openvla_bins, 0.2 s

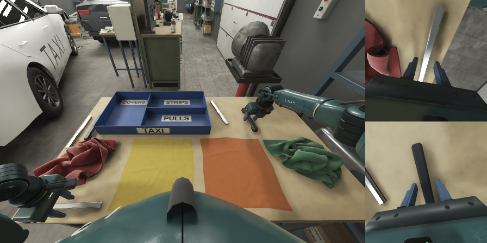R 376 -18 734, 0 49 87, 100 -3 2, 46. L -389 280 437, -2 71 71, 5 71 -70, 41. Base. Head 0 45. Camera 528, 0 -71 -71

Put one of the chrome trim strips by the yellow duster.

128 128 128 128 128 128 106 128 129 129 128 128 128 95 128 128 128 128 128
